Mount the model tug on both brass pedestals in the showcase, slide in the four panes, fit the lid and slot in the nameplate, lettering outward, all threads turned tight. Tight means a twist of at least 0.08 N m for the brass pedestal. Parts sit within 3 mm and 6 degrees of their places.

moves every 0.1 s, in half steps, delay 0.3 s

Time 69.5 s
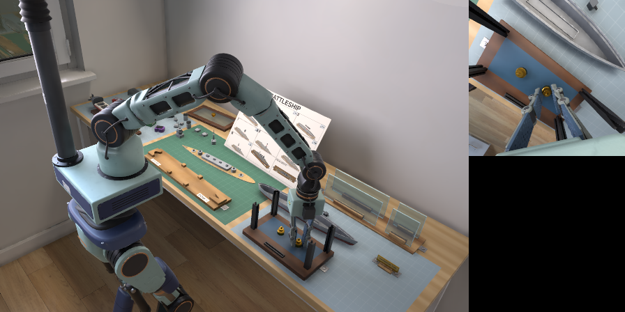C534 R561723472501600500600499500023e498592472

R498502499501612503500
R498502499501612503500
R498502499499610502500
R498502499499612502500
R496502498499610502500
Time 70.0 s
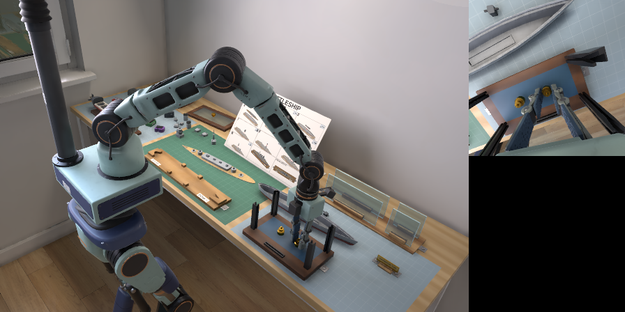C534 R561723472501600500549500413023e499591483

R496502498499610502500
R496502498497610501500
R496502498497610501500
R496502498499610502500
R496502498499612502500
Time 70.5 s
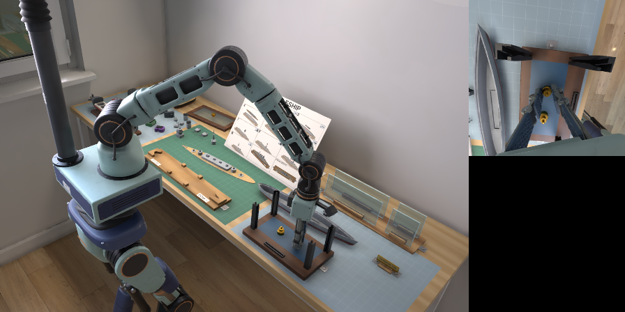C534 R561723472500600501449501414023e501592493

R496502498497612501500
R496502495497612501500
R496502495499612502500
R496502495499612502500
R496502495497610501500
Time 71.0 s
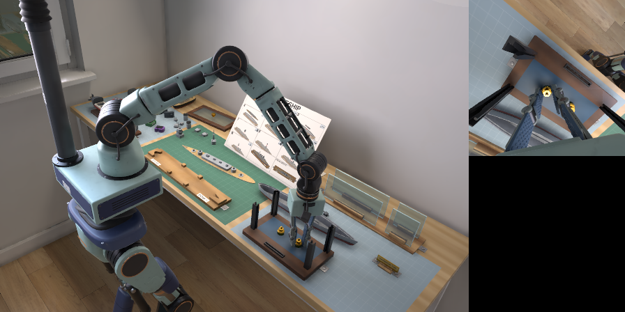C534 R561723472501600500400501501023e503595504

R496502495497610501500
R496502495499612502500
R496502495499594502500
R496502495497552501500
hold
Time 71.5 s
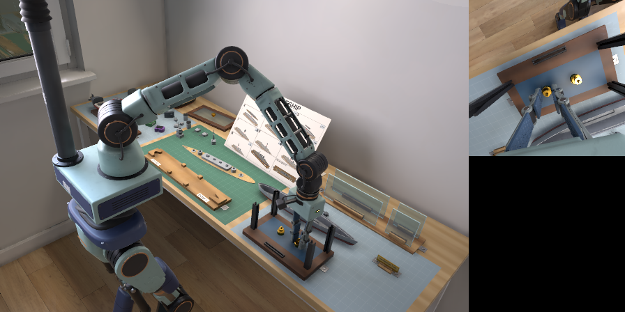C534 R561723473501600501451500587023e504600513

hold
R500500500500500500500
hold
hold
hold
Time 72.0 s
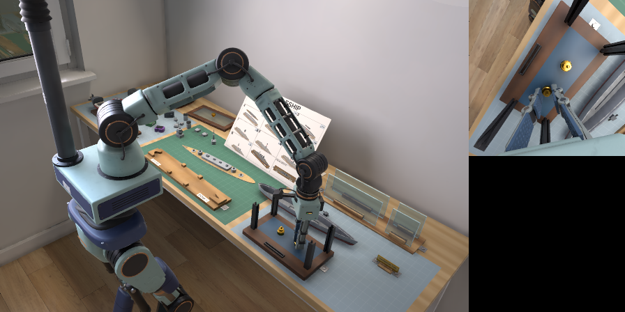C534 R561723473501600500493500600023e504603517

R500500500500498500510
hold
R500500500500500500500
hold
hold
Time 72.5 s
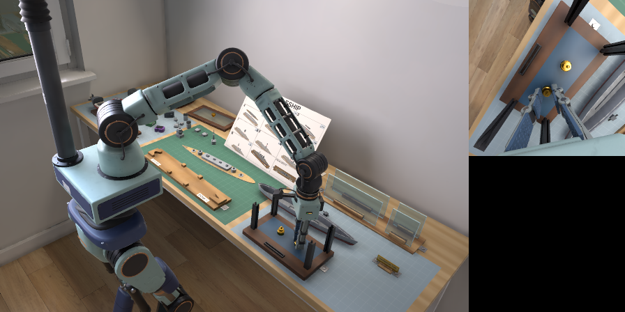C534 R561723473501600501493500600025e504603517

R498500499499470502500
R496502495499424502500
R497502496499396502500
R498500499500390500500
R499498502502390501500
R500500500502390501500
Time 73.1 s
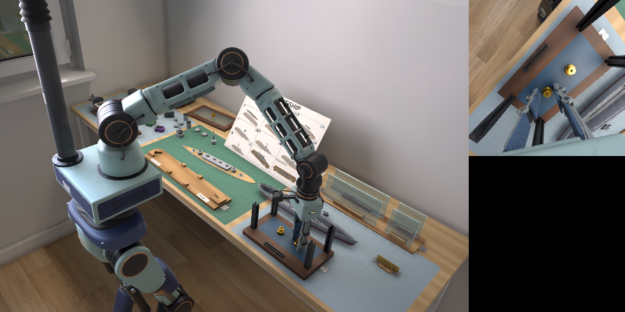C534 R561723472500600500476500597033e504601515

R501500498500388500500
R500500500500388500500
R499498502502388501500
R502500501502390501500
R502500501500390500500
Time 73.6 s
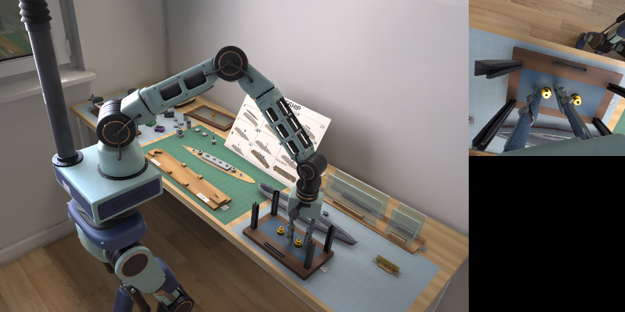C534 R561723472500600500402500519033e503596505

R500500500500388500500
R500500500500390500500
R500500500502388501500
R500500500502390501500
R500500500500388500500
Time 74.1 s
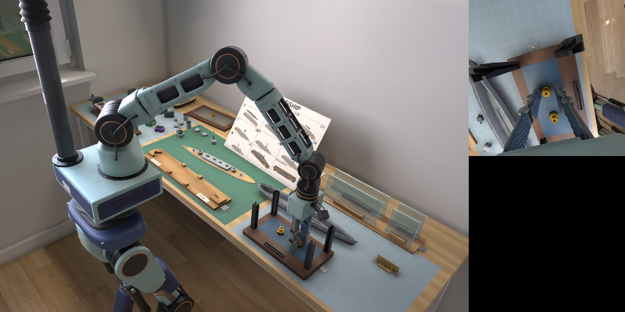C534 R560723472500600500435500424033e502593495

R500500500500390500500
R499500502500390500500
R500500500500390500500
R500500500502390501500
R500500500502390501500
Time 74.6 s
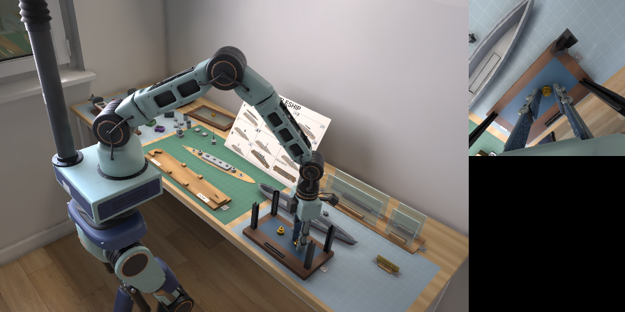C534 R560723472500600500533500406033e500591485

R500500500500388500500
R499500502501388498500
R500500500500388500500
R500500500500388500500
R502500501500390500500
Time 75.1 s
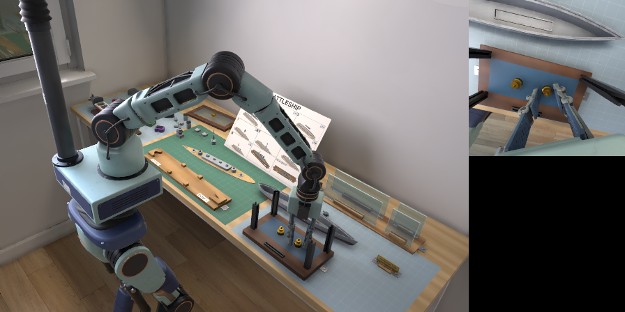C534 R560723472500600500598500481033e498592474

R500500500500390500500
R500500500501390498500
R500500500501390498500
R500500500500390500500
R502500501500418500500
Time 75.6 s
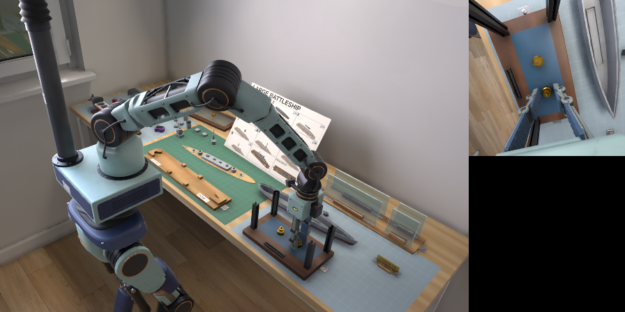C534 R560723472500600500573500569033e496595464

R502500501500462500500
hold
hold
R500500500500502500482
hold
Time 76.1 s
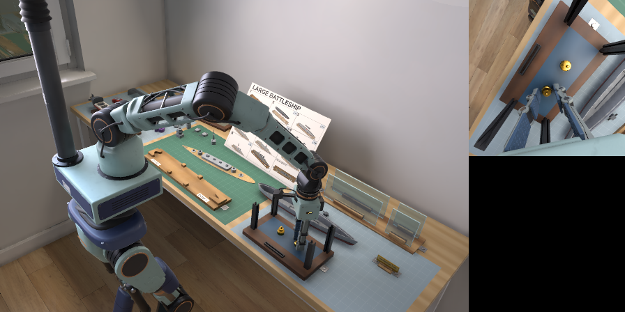C534 R561723472500600500492500600033e494598456

hold
hold
R499500502
R499500502500526500500
R499500502502568501491
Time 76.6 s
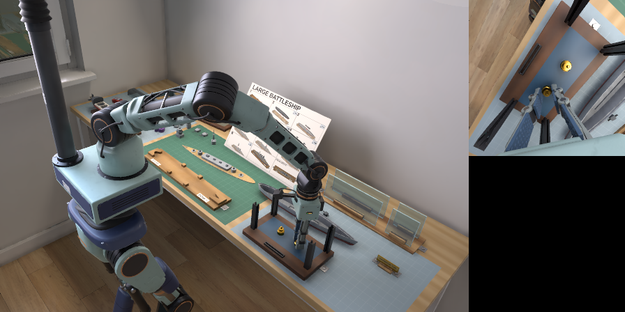C534 R561723472500600500492500600023e494598456

R499500502502596501500
R499500502500602500500
R497500501500606500500
R497502501500604500500
R499502502501604503500
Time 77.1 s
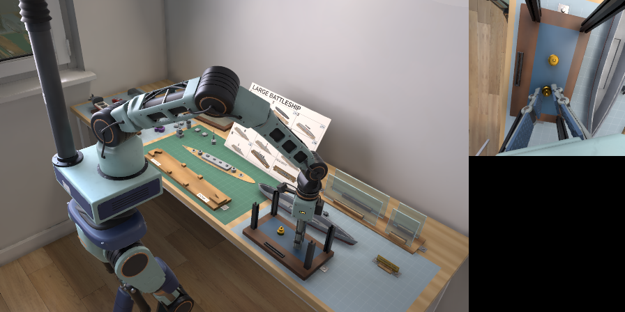C534 R561723472500600500543500590023e495596460

R499502502501604503500
R497502501499604502500
R497502501499604502500
R497502501499604502500
R497502501499602502500
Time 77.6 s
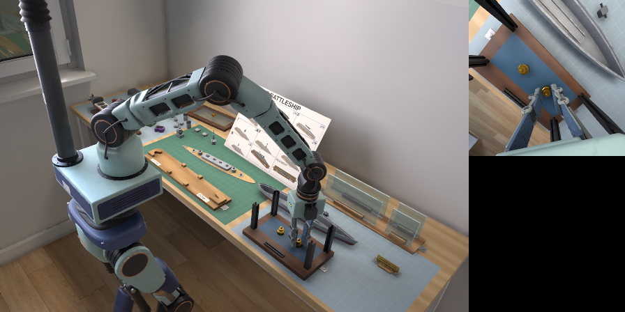C534 R561723472500600501597500524023e497593469

R497502501499602502500
R497502501500602500500
R498502499500602500500
R498502499501604503500
R498502499501604503500
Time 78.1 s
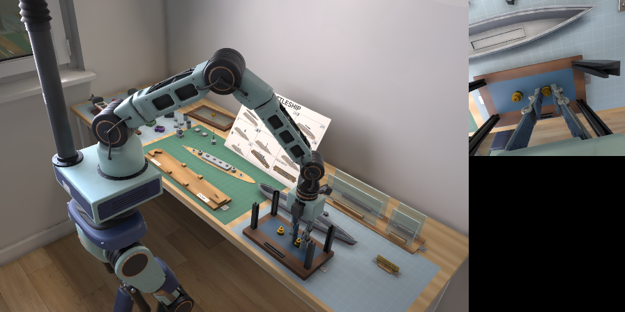C534 R561723472501600500567499426023e499591480

R498502499499602502500
R498502499500604500500
R496502498500604500500
R496502498499602502500
R496502498499602502500
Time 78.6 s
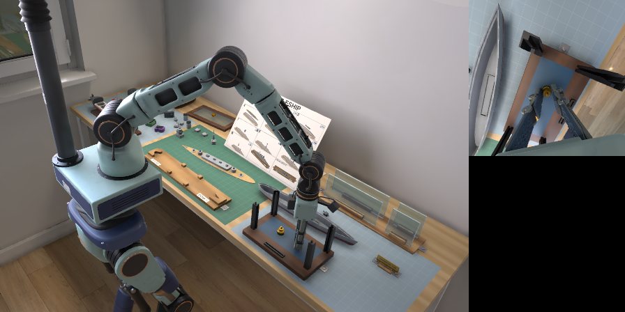C534 R561723472500600500476500403023e501592490

R496502498499604502500
R496502498499604502500
R497502496497604501500
R496502495497604501500
R496502495499602502500
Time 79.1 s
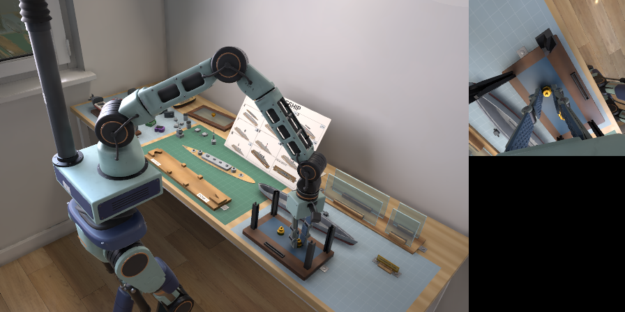C534 R561723472501600501406501466023e502594499

R496502495499602502500
R496502495499602502500
R496502495499604502500
R496502495499600502500
R496502495499598502500
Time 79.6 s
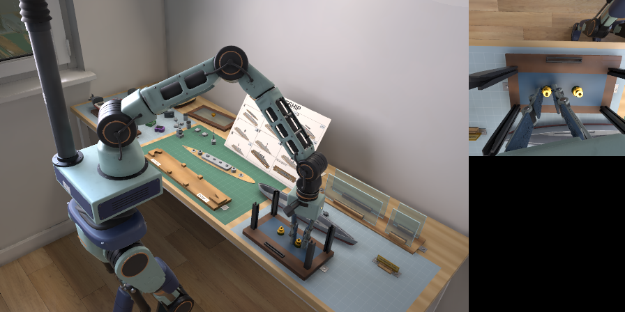C534 R561723472501600501413500550023e503598509

R495502497499588502500
R495502497499574502500
R495502497499550502500
R497502496499522502500
hold
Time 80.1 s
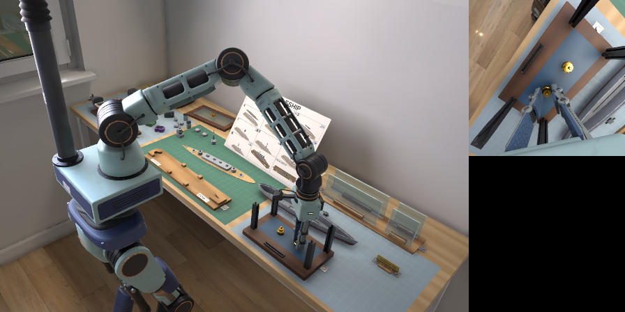C534 R561723472501600501493499600023e504602516

hold
R498502495497520501500
R498502495497538501500
R500502496498546499500
R500502496500544500500
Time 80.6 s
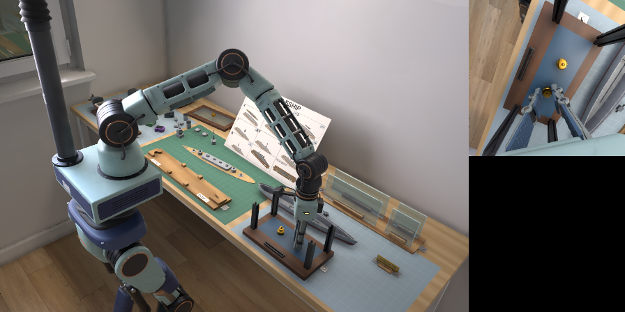C534 R561723473500600501511499599023e504604518

R498502495500528500500
R500500500500484500500
hold
hold
hold
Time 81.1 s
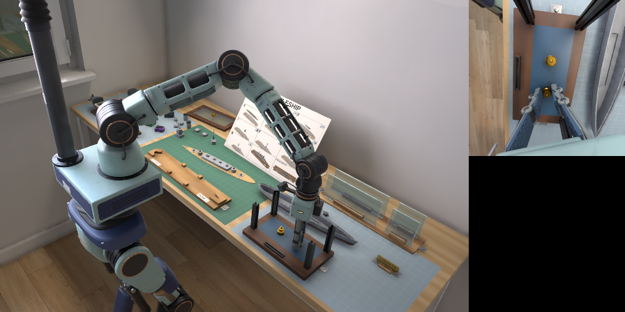C534 R561723473501600501541499591023e504606520

hold
R501500498500516500500
R500500500500532500500
R500500500498540499500
R498500499498538499500
R498500499500524500500
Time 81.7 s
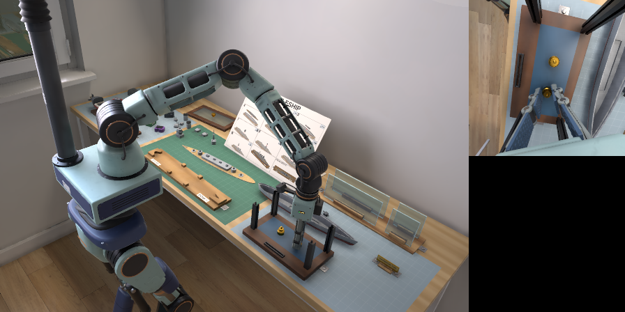C534 R561723473500600501536499593023e504605520

R501500498
hold
hold
R499500497500516500500e501516514
R496502495499530502500e503562552
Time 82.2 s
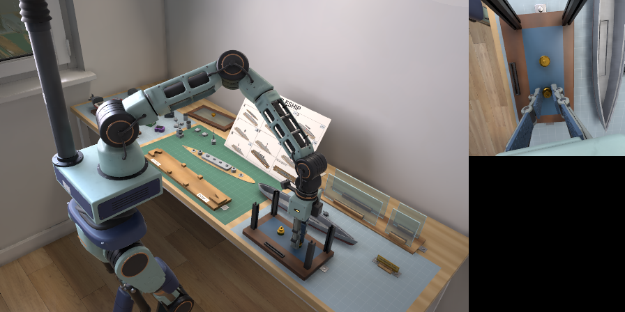C534 R561723473501600501558499581023e504606521

R499500497497524501500e502580563
hold
R500500496497502501500
hold
R500500500500500500500
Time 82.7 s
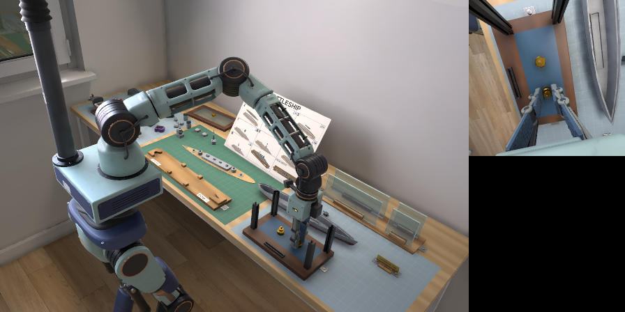C534 R561723473501600502569498572023e505616529

hold
hold
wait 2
R500500500500500500510
hold
hold
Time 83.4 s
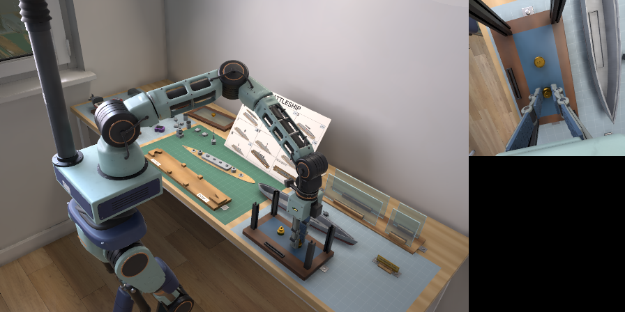C534 R561723473501600501570499571023e504617530

hold
R500500500500488500500
R499500497498460499500
R500500496498438499500
R501502498500432500500
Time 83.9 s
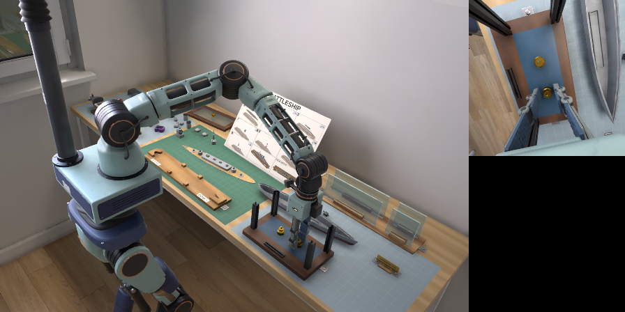C534 R561723473501600501569499572033e504617530

R501502498500430500500e502494492
R501500498500430500500
R499500502500446500500
R500500500500472500500
R500500500
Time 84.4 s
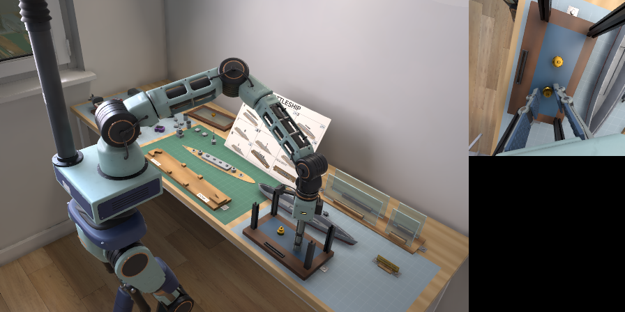C534 R561723472501600500518499598033e505615528

hold
hold
R500500500500500500467
hold
hold
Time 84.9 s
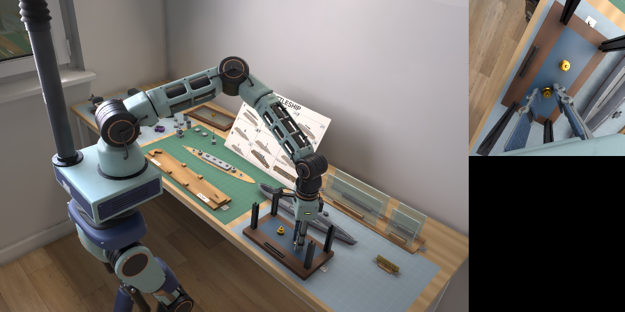C534 R561723473501600500499500600033e505613527

hold
hold
hold
R500500500500508500500
R500500500500524500500
R500500500500536500500
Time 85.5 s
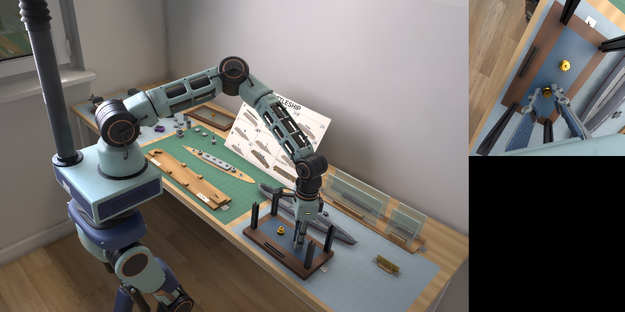C534 R561723473501600500499500600023e505613527

R500500500500488500500
hold
hold
hold
hold
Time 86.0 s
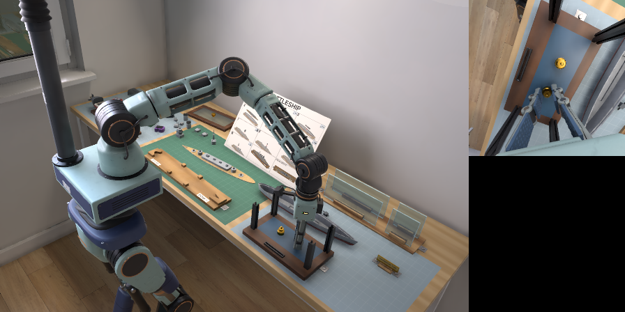C534 R561723473501600501514499599023e505614527

R500500500500516500500
R500500500500532500500
R500500500500540500500
R500500500500538500500
R500500500500524500500
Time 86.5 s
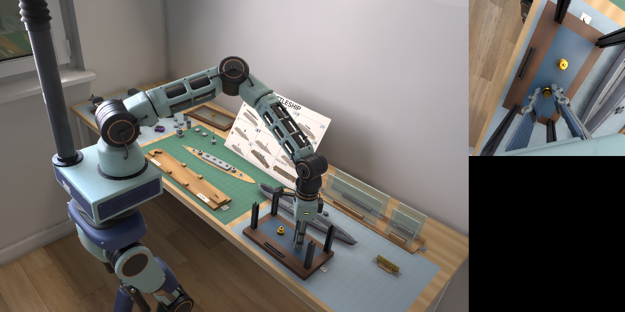C534 R561723473501600501510499600023e505613527

hold
hold
R498500499500502500510
hold
R500500500
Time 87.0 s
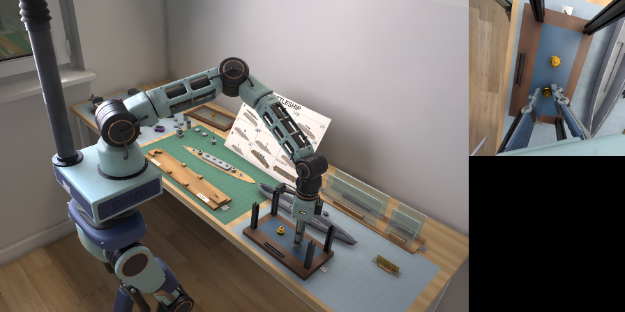C534 R561723473501600501530499595023e505614528

hold
hold
hold
R500472500500500500540e493490508
R500444500500500500540
R499426502500496500540
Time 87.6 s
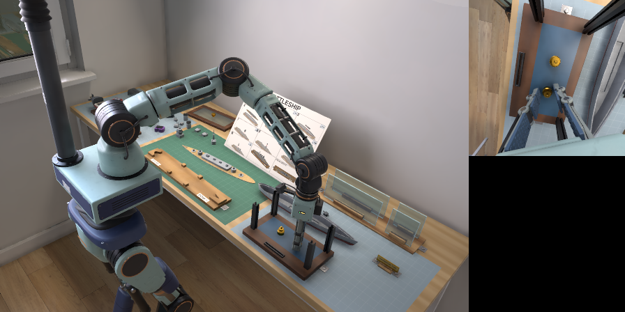C534 R561723473501600501531499595033e505614528

R493424508500490500536
R476428523500466500500
R453438543500442500500
R445452559501430498500e439432540
R444468565500428496500
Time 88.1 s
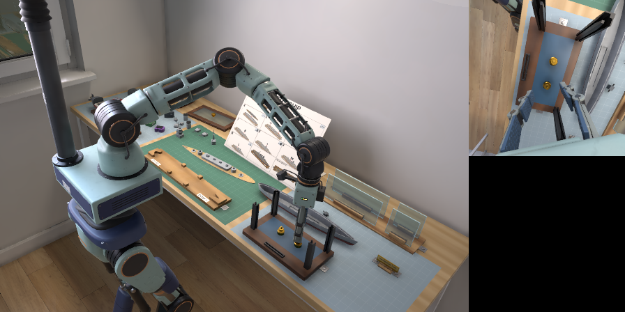C534 R560709473501600501528499596071e501606530

R445482570498430492500
R447488576498430487500
R451494576496432486500
R453498577497432485500
R455500581496432482500e422442496
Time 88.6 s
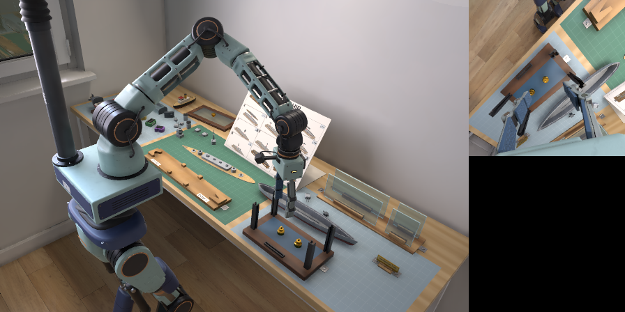C534 R546698489506600502467500595080e483587539

R456498579493432480500
R458498580491434479500
R460498581489432478500
R460500581490432481500
R460500585488432484500
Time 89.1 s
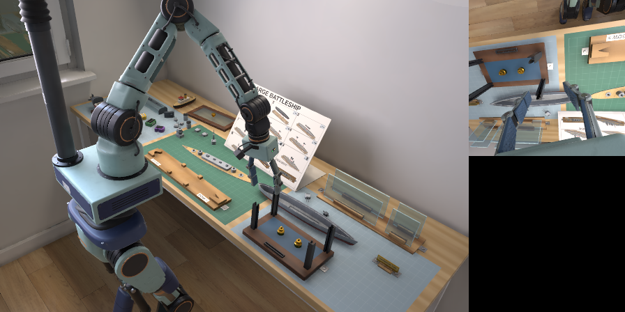C534 R534697510521598505418515556080e462570540

R460500585488432489500
R459500587487430491500
R462500586488432493500e480492498
R462500586488432493500e482498508
R462502589486430492500
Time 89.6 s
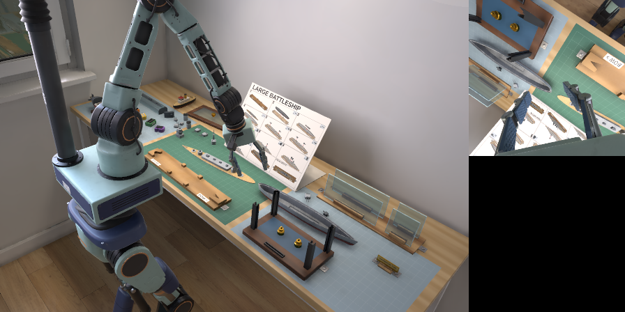C534 R522697533533594512406534494080e449559529

R462500589487432491500
R461500591489432491500
R462500589489432491500
R463500587488432489500
R462498589489430487500
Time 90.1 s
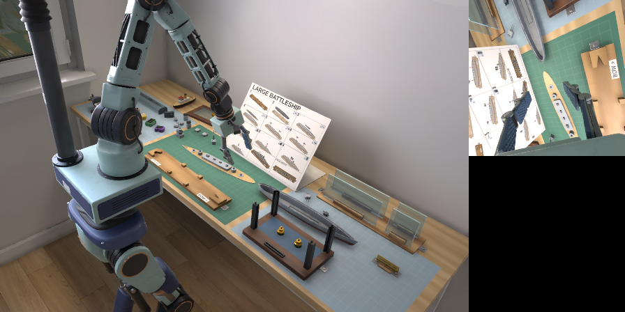C534 R512697557530593520433536435080e444559531

R461498591490430485500
R463500592490432485500
R464500590492434486500
R462498589492432486500
R463498587490432485500
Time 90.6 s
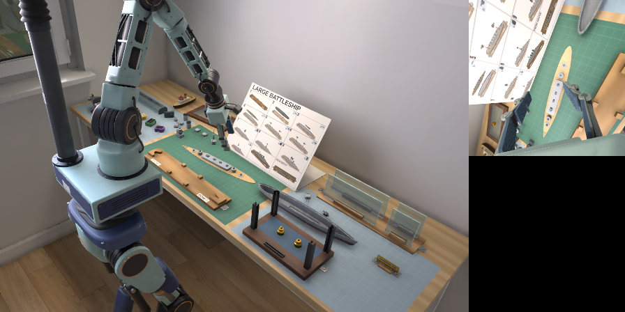C534 R502697582526593527492530405080e441560536

R461500591492430486500
R462502589491432491500e499522534
R463500587489432494500e502526538
R462500586489430499500e514532537
R465500584489432503500e527536538
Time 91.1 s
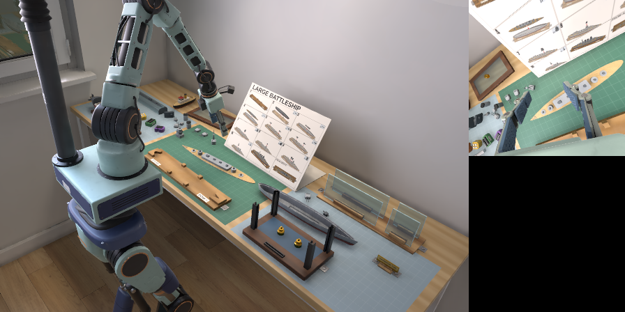C534 R493697604520593532549518415080e439565544

R464502585493432505500e534542537
R462504586495430504500e536548538
R460506585500430504500e537554541
R460506585503430504500
R462510586506430501500
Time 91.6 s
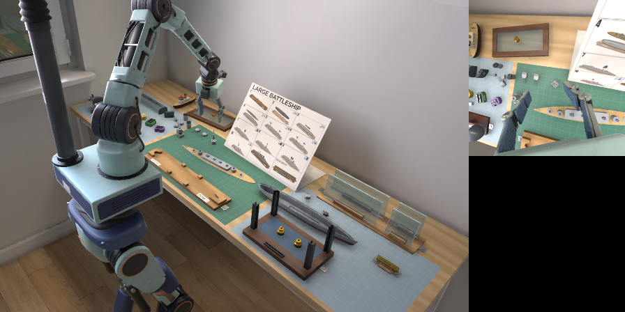C534 R483697627502596529592510462080e443574555

R462512586512430500500
R460516585514430499500
R462522582516434495500
R466526575517440494500
R471524561517452494500
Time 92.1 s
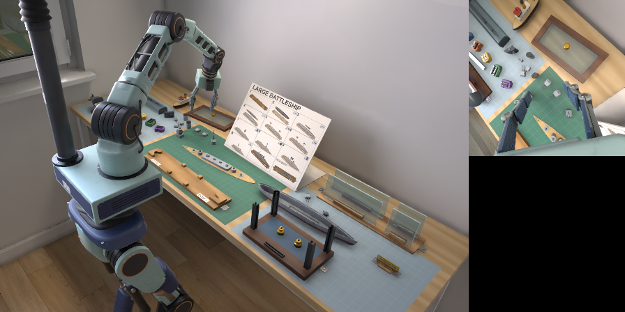C534 R473699651481595523595512528080e452592567

R483514534511472497500
R493504512
R501498503503500499500
hold
hold
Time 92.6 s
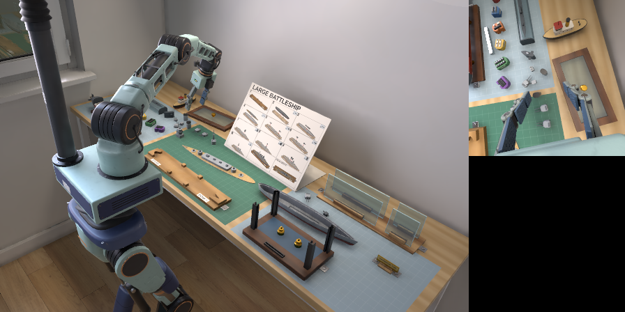C534 R463705670473594522566501575080e455612576

hold
B501503500
B503508500
B506514501
R500502500 B509519501
